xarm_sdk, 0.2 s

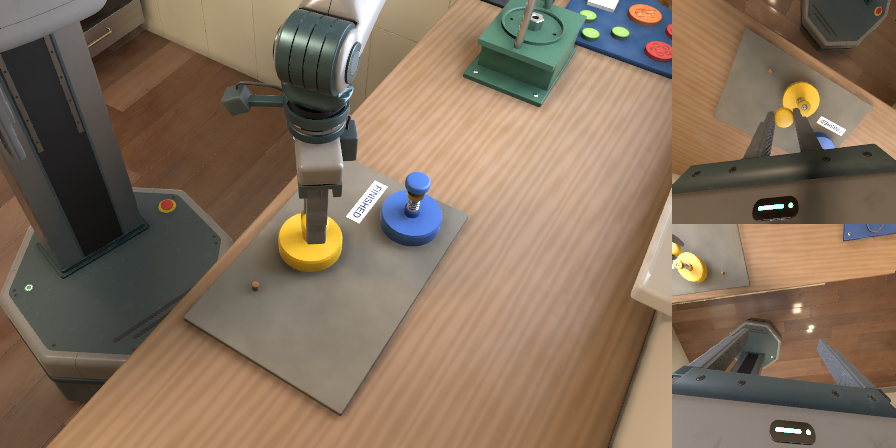R 496 -250 1172, 0 0 -100, 0 -100 0, 128. L 651 81 984, 1 -1 -100, -80 61 -1, 34. Camera 1029 -265 1624, -44 44 -78, 68 73 4
right.set_servo_cartesian([496.2, -250.1, 1171.5, -179.9, 0.2, -0.1])
right.set_gripper_position(850)
left.set_servo_cartesian([650.9, 81.4, 983.9, -179.4, 0.1, -127.2])
left.set_gripper_position(228)

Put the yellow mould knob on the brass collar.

right.set_servo_cartesian([496.2, -250.1, 1171.6, -180.0, 0.1, -0.1])
left.set_servo_cartesian([622.1, 101.1, 987.7, -180.2, 0.1, -105.1])
left.set_gripper_position(163)
